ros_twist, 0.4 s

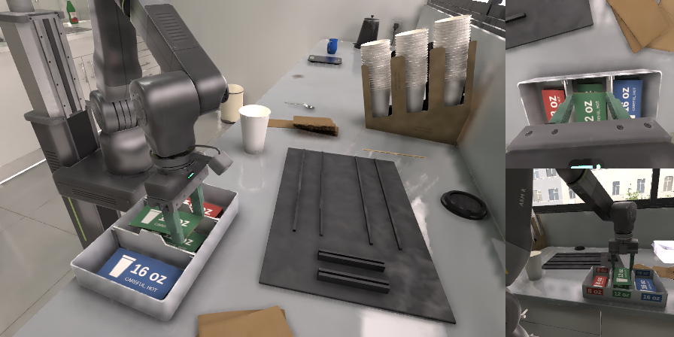R 420 -290 75, 9 -1 -100, -6 -100 0, 62. Base. Camera 630 -626 448, -22 80 -55, 96 29 4

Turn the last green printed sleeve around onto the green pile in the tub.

twist: {linear: {x: 0.000, y: 0.001, z: -0.058}, angular: {x: 0.00, y: -0.04, z: -0.06}}
gripper: {position: 0.059}
cmd_vel: {linear: {x: 0.000, y: 0.000}, angular: {z: 0.000}}
